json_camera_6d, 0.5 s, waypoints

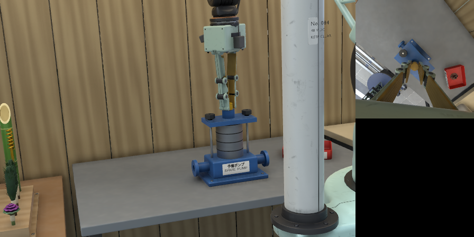R 159 -54 1549, 6 98 21, 63 -20 75, 25. Camera 536, -6 -97 -21
{"arm": {"position": [0.159, -0.054, 1.549], "rotation": [-0.774, -0.087, 0.627, 0.630, -0.204, 0.749], "gripper": 0.025}}

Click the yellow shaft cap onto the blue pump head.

{"arm": {"position": [0.159, -0.056, 1.548], "rotation": [-0.774, -0.088, 0.627, 0.630, -0.203, 0.749], "gripper": 0.044}}
